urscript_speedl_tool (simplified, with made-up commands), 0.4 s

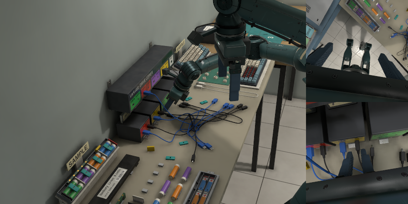R -3 837 1324, -48 86 17, 34 0 94, 20. L 149 450 801, 0 100 0, -6 0 100, 110. Base. Camera 915, -4 52 85, 100 7 0

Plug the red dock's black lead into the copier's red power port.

right: speedl(in_tool([0.014, -0.050, -0.175, 0.53, 0.00, -0.90]), a=5)
right: rq_move(209)
left: speedl(in_tool([0.000, 0.000, 0.000, 0.00, 0.00, 0.00]), a=5)
left: rq_move(0)
set_base([0.000, 0.000, 0.000])
